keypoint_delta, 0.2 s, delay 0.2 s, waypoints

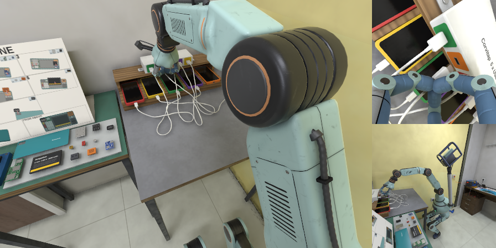R -90 338 609, -18 86 48, 64 -26 72, 0, tips 0 -8 133, 5 3 131, -8 5 133. Base. Head -22 47. Camera 466, 0 73 68, 100 0 0

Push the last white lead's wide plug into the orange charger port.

R500503502499499501499499501t500507495i493496495m509494492 B500500500
